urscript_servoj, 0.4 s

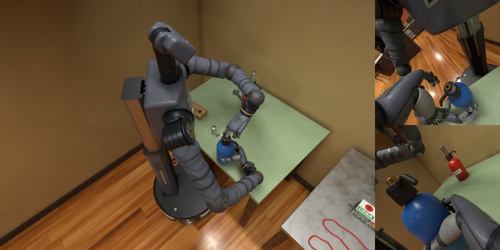R joints 25 35 -62 73 135 -77 -37, 295 -63 861, -87 47 -17, 46 88 8, 96, tips 15 -16 121, 21 103 125, 4 93 126, -13 92 122, -28 97 106. L joints 65 10 -71 103 99 -88 -56, 318 -77 1039, 1 0 -100, 83 56 1, 65, tips 15 -7 125, 24 -87 125, 6 -87 125, -10 -40 66, -21 -39 60. Torso joints 779. Base. Camera 140 -681 1933, -4 61 -79, 99 -5 -9
servoj([0.4286, 0.6031, -1.0788, 1.2818, 2.3504, -1.3375, -0.6434]) # right
rq_move(0) # right
set_thumb([0.015, -0.016, 0.121]) # right
set_index([0.021, 0.103, 0.125]) # right
set_middle([0.004, 0.093, 0.126]) # right
set_ring([-0.013, 0.092, 0.122]) # right
set_little([-0.028, 0.097, 0.106]) # right
servoj([1.1288, 0.1715, -1.2417, 1.7990, 1.7269, -1.5396, -0.9705]) # left
rq_move(81) # left
set_thumb([0.015, -0.007, 0.125]) # left
set_index([0.024, -0.087, 0.125]) # left
set_middle([0.006, -0.087, 0.125]) # left
set_ring([-0.010, -0.040, 0.066]) # left
set_little([-0.021, -0.039, 0.060]) # left
set_torso([0.779])
set_base([0.000, 0.000, 0.0000])

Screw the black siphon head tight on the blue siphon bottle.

rq_move(48) # right
set_thumb([0.016, 0.019, 0.126]) # right
set_index([0.021, 0.087, 0.129]) # right
set_middle([0.004, 0.086, 0.125]) # right
set_ring([-0.013, 0.093, 0.122]) # right
set_little([-0.028, 0.095, 0.107]) # right
servoj([1.1284, 0.1733, -1.2412, 1.8003, 1.7273, -1.5396, -0.9713]) # left
set_thumb([0.015, -0.007, 0.124]) # left
set_middle([0.006, -0.088, 0.125]) # left
set_base([0.000, 0.000, 0.0001])
